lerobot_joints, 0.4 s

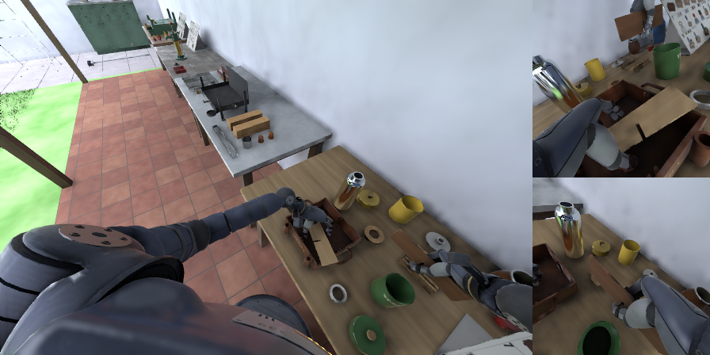R joints 31 84 -63 125 40 -42 82, 416 -318 152, -4 32 -95, 96 -25 -13, 0, tips 19 45 124, 23 55 126, 5 46 122, -10 44 56, -22 42 50. L joints 25 15 -45 81 63 -54 -26, 463 -40 37, -21 -28 -94, -52 84 -13, 76, tips 15 -1 125, 24 -92 126, 6 -93 125, -10 -40 67, -22 -39 60. Torso joints 747. Base. Head 24 50. Camera 121 31 717, 59 26 -77, 40 -92 0
{"right_j1.pos": 30.7, "right_j2.pos": 84.3, "right_j3.pos": -62.6, "right_j4.pos": 125.0, "right_j5.pos": 39.6, "right_j6.pos": -41.8, "right_j7.pos": 81.6, "right_grip.pos": 0, "right_thumb_x.pos": 19.0, "right_thumb_y.pos": 45.4, "right_thumb_z.pos": 123.7, "right_index_x.pos": 23.2, "right_index_y.pos": 54.7, "right_index_z.pos": 126.0, "right_middle_x.pos": 5.5, "right_middle_y.pos": 46.4, "right_middle_z.pos": 122.3, "right_ring_x.pos": -10.3, "right_ring_y.pos": 43.6, "right_ring_z.pos": 55.9, "right_little_x.pos": -21.9, "right_little_y.pos": 41.8, "right_little_z.pos": 50.4, "left_j1.pos": 24.7, "left_j2.pos": 15.4, "left_j3.pos": -45.3, "left_j4.pos": 81.1, "left_j5.pos": 63.4, "left_j6.pos": -54.3, "left_j7.pos": -25.6, "left_grip.pos": 79, "left_thumb_x.pos": 15.1, "left_thumb_y.pos": -1.3, "left_thumb_z.pos": 124.8, "left_index_x.pos": 23.9, "left_index_y.pos": -92.0, "left_index_z.pos": 125.7, "left_middle_x.pos": 5.8, "left_middle_y.pos": -92.5, "left_middle_z.pos": 125.3, "left_ring_x.pos": -10.0, "left_ring_y.pos": -40.0, "left_ring_z.pos": 66.5, "left_little_x.pos": -21.6, "left_little_y.pos": -39.4, "left_little_z.pos": 59.8, "t1.pos": 746.8, "forward.pos": 0.0, "left.pos": 0.0, "turn_left.pos": 0.0, "pan.pos": 23.7, "tilt.pos": 49.9}

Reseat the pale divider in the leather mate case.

{"right_j1.pos": 30.7, "right_j2.pos": 84.4, "right_j3.pos": -62.6, "right_j4.pos": 125.0, "right_j5.pos": 39.6, "right_j6.pos": -41.8, "right_j7.pos": 81.5, "right_grip.pos": 0, "right_thumb_x.pos": 20.0, "right_thumb_y.pos": 55.2, "right_thumb_z.pos": 120.1, "right_index_x.pos": 21.7, "right_index_y.pos": 45.0, "right_index_z.pos": 122.2, "right_middle_x.pos": 5.5, "right_middle_y.pos": 46.6, "right_middle_z.pos": 122.4, "right_ring_x.pos": -10.4, "right_ring_y.pos": 43.4, "right_ring_z.pos": 55.6, "right_little_x.pos": -21.1, "right_little_y.pos": 41.0, "right_little_z.pos": 51.0, "left_j1.pos": 24.7, "left_j2.pos": 15.4, "left_j3.pos": -45.2, "left_j4.pos": 81.1, "left_j5.pos": 63.4, "left_j6.pos": -54.3, "left_j7.pos": -25.5, "left_grip.pos": 67, "left_thumb_x.pos": 15.2, "left_thumb_y.pos": -5.0, "left_thumb_z.pos": 124.8, "left_index_x.pos": 23.8, "left_index_y.pos": -85.0, "left_index_z.pos": 125.6, "left_middle_x.pos": 6.6, "left_middle_y.pos": -83.7, "left_middle_z.pos": 125.3, "left_ring_x.pos": -9.7, "left_ring_y.pos": -40.6, "left_ring_z.pos": 66.0, "left_little_x.pos": -21.3, "left_little_y.pos": -39.5, "left_little_z.pos": 59.8, "t1.pos": 746.8, "forward.pos": -0.1, "left.pos": 0.0, "turn_left.pos": 0.0, "pan.pos": 23.7, "tilt.pos": 49.9}
